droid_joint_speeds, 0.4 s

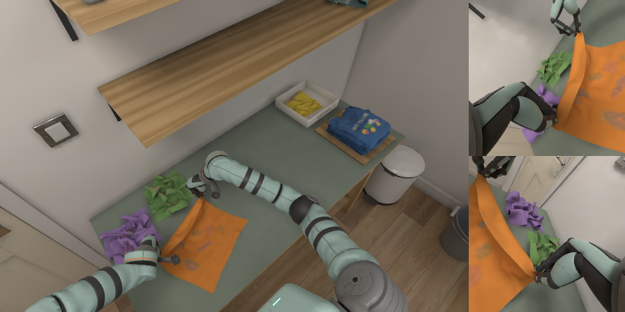R joints 57 34 -23 79 81 -89 16, 630 -154 892, 0 0 -100, 76 65 0, 0, tips 12 27 105, 19 37 104, 3 39 104. L joints 119 42 -122 106 66 -46 110, 539 60 892, 0 0 -100, -97 26 0, 0, tips 12 -30 104, 17 -36 103, 4 -39 106. Torso joints 216. Base. Camera 132 4 1720, 52 -34 -78, -62 -78 -7

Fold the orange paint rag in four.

[-0.10, 0.05, 0.00, 0.16, 0.00, -0.01, 0.06, 0.99, 0.000, 0.000, 0.000, 0.000, 0.000, 0.000, 0.000, 0.000, 0.000, -0.03, -0.01, 0.03, 0.08, -0.07, -0.10, 0.14, 1.00, 0.000, 0.000, 0.000, 0.000, 0.000, 0.000, 0.000, 0.000, 0.000, 0.000, 0.000, 0.000, 0.000]
